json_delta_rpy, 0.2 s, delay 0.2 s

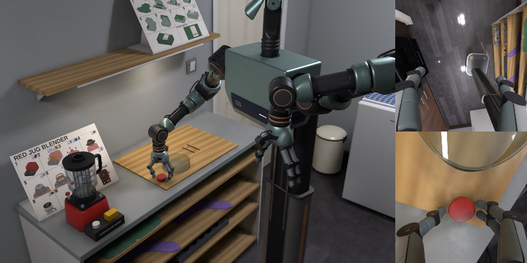R 265 -469 34, 0 0 -100, -60 80 0, 57, tips 0 -38 145, 12 36 147, -12 36 147. L 313 326 506, 0 0 -100, 0 -100 0, 126, tips 0 75 145, 12 -74 147, -12 -74 147. Base. Camera 1057 1046 1158, -49 -74 -46, -83 56 -2

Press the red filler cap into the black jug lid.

{"right": {"grip": 0.36}}
